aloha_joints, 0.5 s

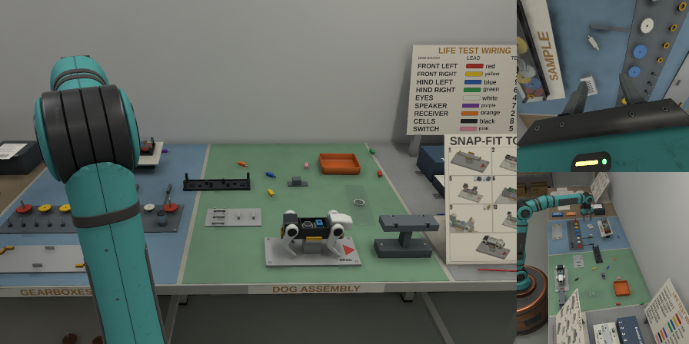R joints -41 11 88 0 80 -83, 603 463 139, 0 -1 -100, -83 -56 0, 57. Camera -208 -238 616, 84 24 -48, 27 -96 0
[-0.709, 0.200, 1.541, -0.006, 1.403, -1.457, 0.52]

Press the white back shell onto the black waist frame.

[-0.783, 0.336, 1.493, 0.001, 1.305, -1.400, 0.52]
